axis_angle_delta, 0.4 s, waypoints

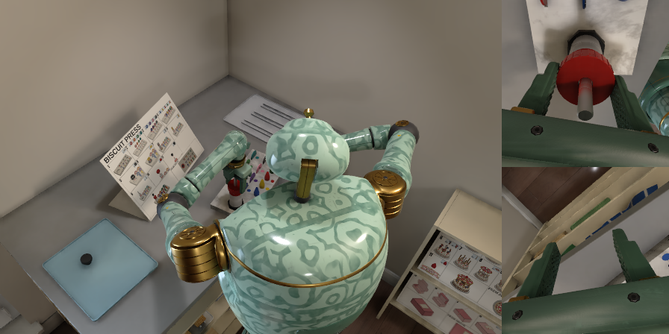R 365 -225 105, 1 0 -100, -6 100 0, 58. L 455 6 135, 0 0 -100, -88 -48 0, 56. Base. Camera -416 314 1215, 63 -26 -73, -37 -93 2

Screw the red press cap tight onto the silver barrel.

right position: 0.0 0.0 0.0
left position: 0.1 0.0 0.0; rotation: -0.02 0.00 -1.00 8.5; gripper: 4.7
base: 0.0 0.0 0.0
